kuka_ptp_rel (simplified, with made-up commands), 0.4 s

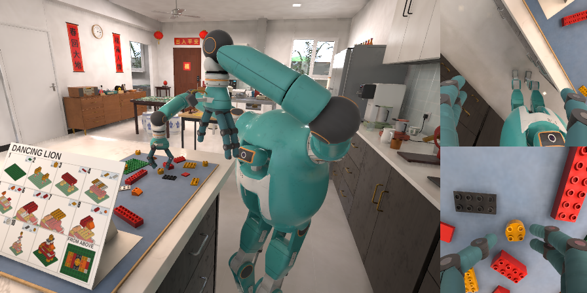R joints 87 101 -84 118 -80 76 -105, 366 -398 52, -1 -1 -100, 77 -64 0, 44, tips 0 -31 145, 12 30 146, -12 30 147. L joints 115 58 -58 92 -65 115 -22, 415 147 322, 0 0 -100, 0 -100 0, 126, tips 0 75 145, 12 -74 147, -12 -74 147. Torso joints 476. Base. Camera 734 622 502, -55 -78 -31, -82 57 4

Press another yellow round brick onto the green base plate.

R: PTP_REL {A1 -1.72, A2 -0.94, A3 -0.72, A4 -0.12, A5 -1.49, A6 -2.06, A7 1.07}
R: GRIP(35.0)
R: SET_thumb({thumb_x 0.0, thumb_y 4.1, thumb_z 1.0})
R: SET_index({index_x 0.0, index_y -4.0, index_z 1.1})
R: SET_middle({middle_x 0.0, middle_y -5.4, middle_z -0.1})
